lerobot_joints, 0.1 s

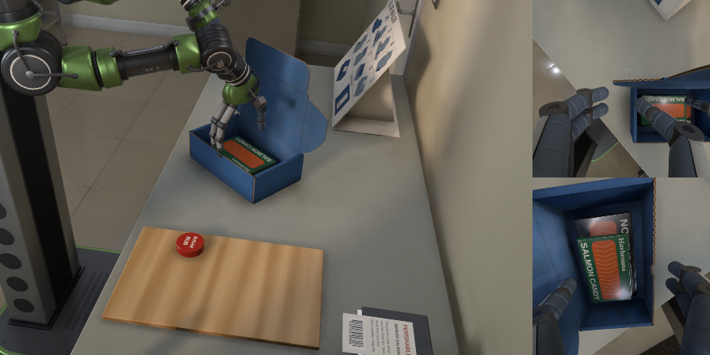R joints -21 1 98 20 -63 149, 492 -32 116, 1 0 -100, -66 -75 0, 114, tips 0 -66 145, 12 65 146, -12 65 147. L joints -25 -20 134 -5 -68 152, 409 135 230, 28 29 -92, 71 -70 0, 32, tips 0 25 145, 12 -24 146, -12 -23 146. Torso joints 817. Base. Camera 642 -1070 757, -6 81 -59, 99 13 7
{"right_j1.pos": -20.6, "right_j2.pos": 0.7, "right_j3.pos": 98.3, "right_j4.pos": 19.5, "right_j5.pos": -63.4, "right_j6.pos": 148.6, "right_grip.pos": 91, "right_thumb_x.pos": 0.0, "right_thumb_y.pos": -66.4, "right_thumb_z.pos": 145.2, "right_index_x.pos": 11.5, "right_index_y.pos": 65.5, "right_index_z.pos": 146.0, "right_middle_x.pos": -11.5, "right_middle_y.pos": 64.7, "right_middle_z.pos": 146.9, "left_j1.pos": -25.4, "left_j2.pos": -20.1, "left_j3.pos": 133.5, "left_j4.pos": -4.9, "left_j5.pos": -68.1, "left_j6.pos": 151.8, "left_grip.pos": 25, "left_thumb_x.pos": 0.0, "left_thumb_y.pos": 25.0, "left_thumb_z.pos": 145.1, "left_index_x.pos": 11.5, "left_index_y.pos": -23.9, "left_index_z.pos": 146.0, "left_middle_x.pos": -11.5, "left_middle_y.pos": -23.5, "left_middle_z.pos": 146.2, "t1.pos": 816.7, "forward.pos": 0.0, "left.pos": 0.0, "turn_left.pos": 0.0}

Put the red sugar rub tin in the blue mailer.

{"right_j1.pos": -7.5, "right_j2.pos": -5.0, "right_j3.pos": 106.5, "right_j4.pos": 25.0, "right_j5.pos": -70.1, "right_j6.pos": 139.7, "right_grip.pos": 91, "right_thumb_x.pos": 0.0, "right_thumb_y.pos": -66.7, "right_thumb_z.pos": 145.1, "right_index_x.pos": 11.5, "right_index_y.pos": 65.2, "right_index_z.pos": 146.2, "right_middle_x.pos": -11.5, "right_middle_y.pos": 65.3, "right_middle_z.pos": 146.5, "left_j1.pos": -27.8, "left_j2.pos": -17.8, "left_j3.pos": 127.1, "left_j4.pos": -7.2, "left_j5.pos": -64.9, "left_j6.pos": 157.0, "left_grip.pos": 25, "left_thumb_x.pos": 0.0, "left_thumb_y.pos": 25.1, "left_thumb_z.pos": 145.1, "left_index_x.pos": 11.5, "left_index_y.pos": -23.9, "left_index_z.pos": 146.0, "left_middle_x.pos": -11.5, "left_middle_y.pos": -24.0, "left_middle_z.pos": 146.1, "t1.pos": 816.7, "forward.pos": 0.0, "left.pos": 0.1, "turn_left.pos": 0.0}
